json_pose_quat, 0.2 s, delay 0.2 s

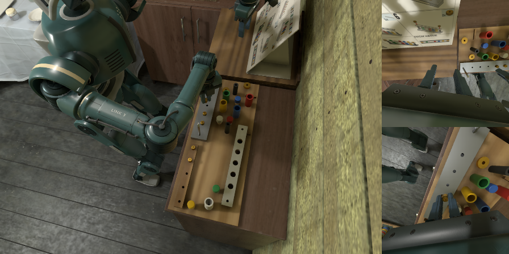R 406 13 95, -1 -1 -100, 80 60 -1, 14. L 506 268 231, 0 -1 -100, -29 -96 1, 42. Base. Camera 543 -555 917, -18 46 -87, 97 24 -7
{"right": {"position": [0.406, 0.013, 0.095], "rotation": [0.002, -0.446, -0.895, 0.005], "gripper": 0.014}, "left": {"position": [0.506, 0.268, 0.231], "rotation": [0.004, 0.989, -0.147, 0.000], "gripper": 0.042}, "base": [0.000, 0.000, 0.000]}

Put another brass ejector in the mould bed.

{"right": {"position": [0.406, 0.027, 0.061], "rotation": [0.002, -0.446, -0.895, 0.001], "gripper": 0.001}, "left": {"position": [0.506, 0.267, 0.231]}}
